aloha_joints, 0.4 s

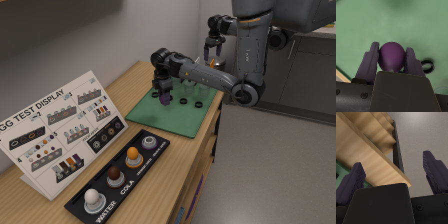R joints 17 -3 -11 80 -1 -97 12, 523 -148 92, 0 0 -100, 0 -100 0, 94. L joints -14 -5 20 116 3 -101 58, 324 359 94, 0 -1 -100, 99 -14 0, 41. Torso joints 606. Base. Camera -367 797 680, 65 -43 -63, -58 -81 -4
[-0.237, -0.085, 0.355, 2.018, 0.053, -1.770, 1.009, 0.43, 0.295, -0.061, -0.188, 1.399, -0.014, -1.700, 0.211, 1.00, 0.606, 0.000, 0.000, 0.000]

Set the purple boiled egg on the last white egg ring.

[-0.185, -0.148, 0.685, 2.030, 0.006, -1.791, 0.751, 0.39, 0.296, -0.060, -0.189, 1.397, -0.014, -1.699, 0.212, 1.00, 0.607, 0.000, 0.000, 0.000]
